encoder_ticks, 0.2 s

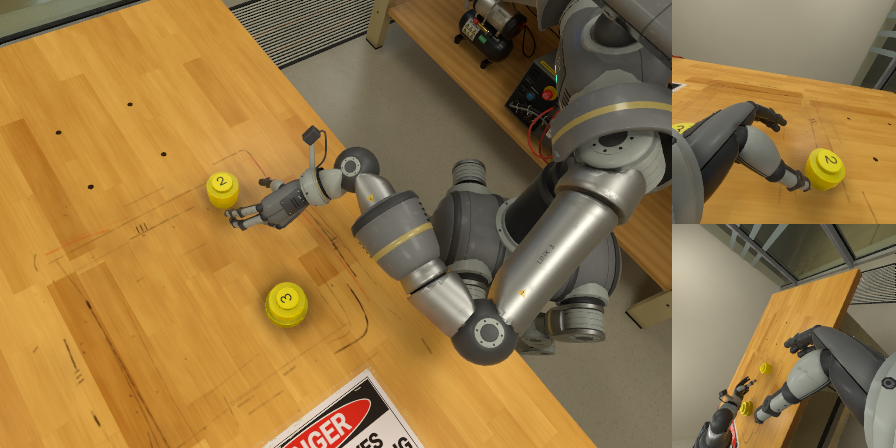R joints 42 53 7 131 -93 59 -82, 576 -173 1106, 10 99 -6, 91 -11 -41, 81, tips 13 -10 103, 18 89 104, 3 90 105, -11 90 102, -24 88 86. L joints 72 57 -53 115 14 -77 135, 728 280 928, 69 -31 -66, -41 -91 0, 74, tips 12 4 105, 20 -83 106, 5 -83 106, -8 -34 56, -18 -33 50. Torso joints 159. Camera 613 693 1660, -5 -48 -88, -98 -15 14
2528,2651,2122,3540,989,2714,1117,81,13,-10,103,18,89,104,3,90,105,-11,90,102,-24,88,86,2870,2696,1446,3355,2208,1169,3581,74,12,4,105,20,-83,106,5,-83,106,-8,-34,56,-18,-33,50,159

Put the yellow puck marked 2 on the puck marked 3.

2528,2651,2122,3539,990,2714,1116,81,13,-10,103,18,89,104,3,90,105,-11,90,102,-24,88,86,2885,2649,1433,3316,2191,1180,3569,73,13,4,105,20,-83,106,5,-83,106,-8,-34,55,-17,-33,49,159
